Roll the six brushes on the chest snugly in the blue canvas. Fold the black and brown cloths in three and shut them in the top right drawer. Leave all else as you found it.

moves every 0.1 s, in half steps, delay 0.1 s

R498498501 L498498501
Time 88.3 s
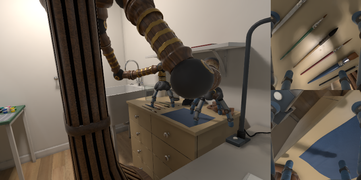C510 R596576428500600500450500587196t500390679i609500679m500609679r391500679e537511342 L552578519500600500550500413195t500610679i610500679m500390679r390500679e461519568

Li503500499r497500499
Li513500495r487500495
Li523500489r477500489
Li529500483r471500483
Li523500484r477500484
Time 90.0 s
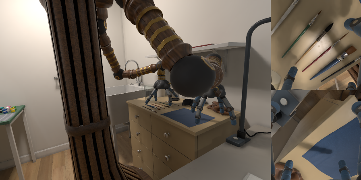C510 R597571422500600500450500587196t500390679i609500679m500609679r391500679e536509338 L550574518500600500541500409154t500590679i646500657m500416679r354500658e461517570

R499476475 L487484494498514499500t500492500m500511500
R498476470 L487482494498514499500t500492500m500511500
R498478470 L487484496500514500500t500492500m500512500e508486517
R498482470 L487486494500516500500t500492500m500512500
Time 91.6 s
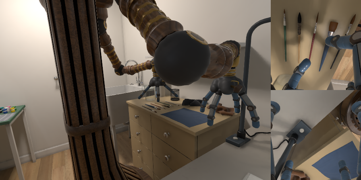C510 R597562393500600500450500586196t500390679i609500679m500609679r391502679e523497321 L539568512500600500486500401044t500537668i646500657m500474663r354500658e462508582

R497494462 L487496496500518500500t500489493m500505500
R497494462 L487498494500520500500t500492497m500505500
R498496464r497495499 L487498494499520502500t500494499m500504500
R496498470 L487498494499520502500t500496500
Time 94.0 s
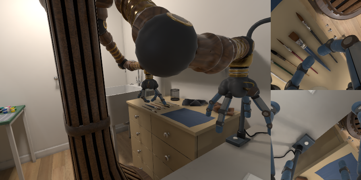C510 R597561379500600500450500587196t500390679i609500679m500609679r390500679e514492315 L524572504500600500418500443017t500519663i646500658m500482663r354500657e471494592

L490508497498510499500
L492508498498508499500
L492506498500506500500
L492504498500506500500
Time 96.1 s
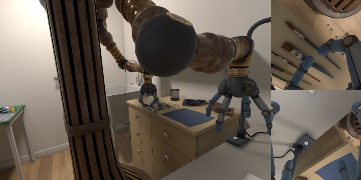C510 R596561379500600500450500587196t500390679i609500679m500609679r390500679e514492315 L522580502500600500412500452017t500519663i646500658m500482663r354500657e470495591

L498522501
L496520501
L498516499
L496514499
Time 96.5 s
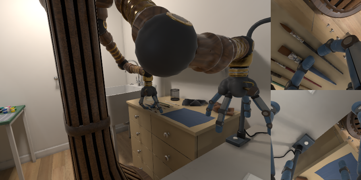C510 R596561379500600500450500587196t500390679i609500679m500609679r390500679e514492315 L522584503501600501412501453016t500519663i646500658m500483662r354500657e470496591

L496514501m500498502
Lm501497502
Lm501497503
Lm501496504
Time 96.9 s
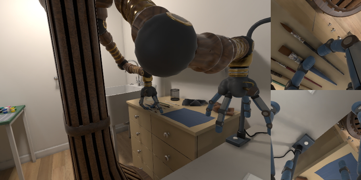C510 R596561379500600500450500587196t500390679i609500679m500609679r390500679e514492315 L523584503502600501412502453015t500519663i646500658m500484661r354500657e470496591

Lt500497500m501498503
Lt500495500m500501502
Lt500495500m500502502
Lt500495500
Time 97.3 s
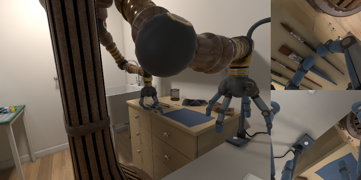C510 R596561379500600500450500587196t500390679i609500679m500609679r390500679e514492315 L523584503502600501412503453009t500514663i646500658m500486660r354500657e470496591

Lt500495500m500501503
Lt500495500m500501503
Lt500495500m500501503
Lt500501500m500500503
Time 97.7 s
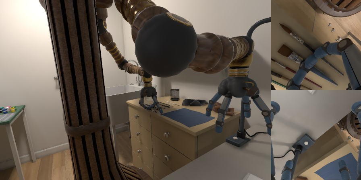C510 R596561379500600500450500587196t500390679i609500679m500609679r390500679e514492315 L522585502502600501412502453000t500509664i646500658m500493659r354500657e470496591

Lt500501500m500500504
Lt500501499m500501503
Lt500497498i500500501m500497502r501500501
Lt500495497i495500504m500498501r506500505
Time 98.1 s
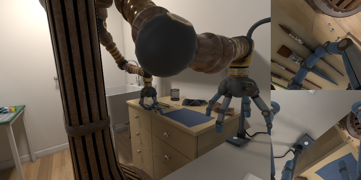C510 R596561379500600500450500587196t500390679i609500679m500609679r390500679e514492315 L522585503501600501412501453000t500511664i646500657m500496660r354500657e470496591

Li493500506r507500506
Li494500505r508500506
Lt500497498m500497501r508500506
Lt500496497i501500500m500499500r508500506
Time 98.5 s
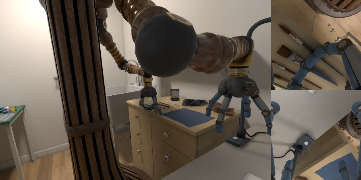C510 R596561379500600500450500587196t500390679i609500679m500609679r390500679e514492315 L522585502501600500412501453000t500510663i637500665m500495659r364500665e470496591

L498504501t500495497i498500501m500501500r508500505
L499494502i497500502m500500501r508500505e508494502
L499484502i494500504r508500505e509490505
L501476502i492500505r507500504
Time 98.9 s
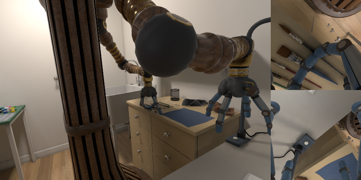C510 R596561380500600500450500587196t500390679i609500679m500609679r390500679e514492315 L522584503500600500412500453000t500509663i634500667m500493660r371500670e471495591

L503472503i493500505m500502499r507500504
L505474506i493500504
L505480506i495500503m500501499r504500502
L503488503t500498498i499500500m500499501r498500499
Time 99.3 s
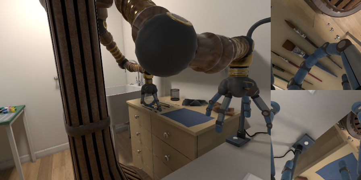C510 R596561379500600500450500587196t500390679i609500679m500609679r390500679e514492315 L524578504500600500412500453000t500509663i625500673m500493660r378500674e471493592

Li502500498r495500497
Li504500497r493500496
Li504500497r494500497
L498500501t500499498i504500498r495500498
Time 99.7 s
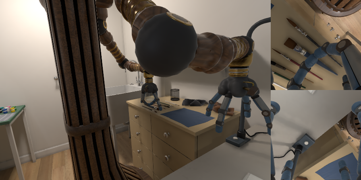C510 R596561379500600500450500587196t500390679i609500679m500609679r390500679e514492315 L524578504500600500412500453000t500509663i629500670m500492661r371500670e472493592

L503498503t500502499i507500496m500496501r493500495
L510496507500498500500t500507499i511500492m500491502r488500491
L516494511t500509500i514500490m500489502r487500489
L519492514500496500500i511500491r489500491
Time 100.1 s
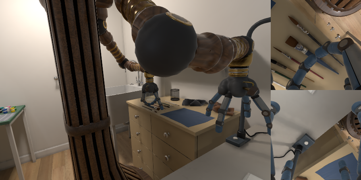C510 R596561379500600500450500587196t500390679i609500679m500609679r390500679e514492315 L526577505500600500412500452010t500515663i639500663m500485662r360500662e472493592

L524492517m500496501
L527494520500496500500
L531494522498494499500e509490505
L532496520501494498500
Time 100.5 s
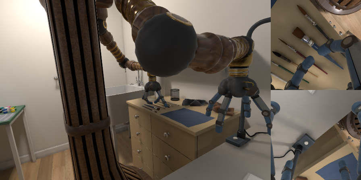C510 R596561379500600500450500587196t500390679i609500679m500609679r390500679e514492315 L533576509499600500414499449017t500518663i646500658m500482663r354500657e473491593

L533496522501496498500
L533498522
L535502523500498500500
L535504523
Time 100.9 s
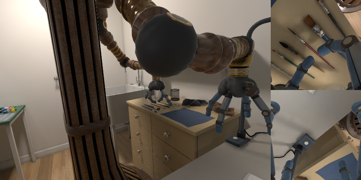C510 R596561379500600500450500587196t500390679i609500679m500609679r390500679e514492315 L540576514499600500415499447017t500518663i646500657m500481663r354500657e475490593

L539506524
L537508523e517490499
L532508520
L524512517
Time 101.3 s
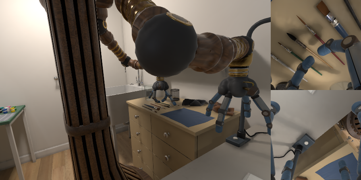C510 R596561379500600500450500587196t500390679i609500679m500609679r390500679e514492315 L550578519499600500415499447017t500518663i646500657m500481663r354500657e479489593

L514518510
L507522506
L501526502
L499526502
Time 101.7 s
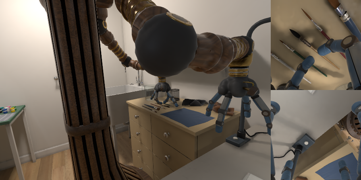C510 R596561379500600500450500587196t500390679i609500679m500609679r390500679e514492315 L551583520499600500415499447017t500518663i646500657m500481663r354500657e479490591

L498518501
L498512501
hold
hold
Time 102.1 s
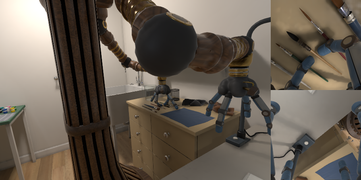C510 R596561379500600500450500587196t500390679i609500679m500609679r390500679e514492315 L551586520499600500415500447017t500518663i646500657m500482663r354500657e479492591

hold
L498502499
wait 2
L498504501t500497500m500502500
Lt500495500m500505500
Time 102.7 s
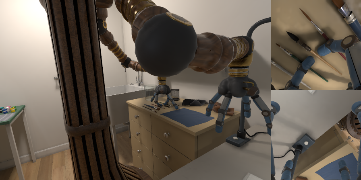C510 R596561379500600500450500587196t500390679i609500679m500609679r390500679e514492315 L552586520500600500415500447015t500517663i646500657m500482663r354500657e479492590

hold
Lt500495500m500505500
R498498501 Lt500495500m500504500
Lm500504500
